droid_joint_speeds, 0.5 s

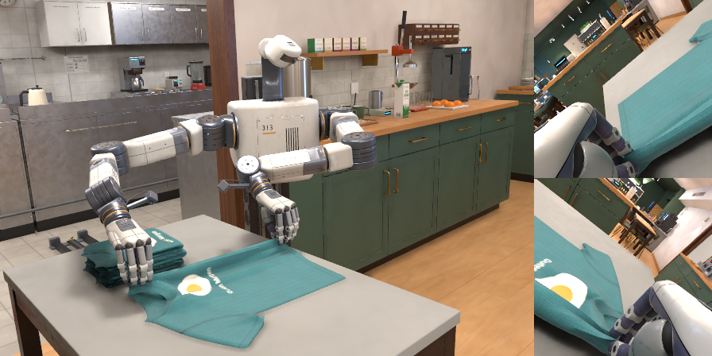R joints 72 70 -76 74 111 -36 -32, 659 -467 854, 27 11 -96, 89 36 29, 1, tips 16 31 124, 21 47 125, 5 46 126, -12 47 122, -28 49 109. L joints 84 -9 -97 90 36 -111 115, 521 -120 843, 28 11 -95, -88 -36 -30, 0, tips 16 -33 123, 21 -47 125, 4 -43 123, -12 -46 122, -28 -49 109. Torso joints 568. Base. Camera 1698 -448 1313, -94 24 -24, 25 97 -4

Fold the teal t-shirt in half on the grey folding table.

[-0.01, 0.07, -0.04, 0.05, -0.03, -0.08, 0.02, 1.00, 0.000, 0.000, 0.000, 0.000, 0.000, 0.000, 0.000, 0.000, 0.000, 0.000, 0.000, 0.000, 0.000, 0.000, 0.000, -0.06, -0.06, 0.03, 0.02, 0.06, -0.06, 0.06, 1.00, 0.000, 0.000, 0.000, 0.000, 0.000, 0.000, 0.000, 0.000, 0.000, 0.000, 0.000, 0.000, 0.000, 0.000, 0.000, -0.003, 0.000, 0.000, 0.000]
